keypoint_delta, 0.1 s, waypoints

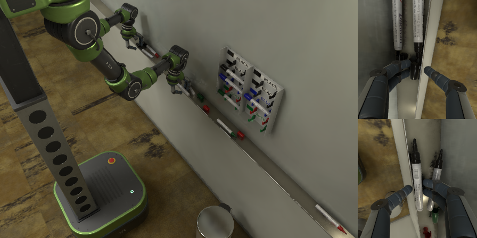R -1 1145 1220, 32 92 22, 76 -39 51, 21, tips 0 -19 146, 12 20 146, -12 19 147. L -272 1145 1614, 32 92 22, -76 39 -52, 27, tips 0 22 145, 12 -21 147, -12 -21 147. Base. Camera 1153, -1 75 66, 100 2 0

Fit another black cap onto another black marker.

R502502500504498502494503496t500504500i500496500m500496500 L502499500504498503496502498t500497500i500504500m500504500 B500500500
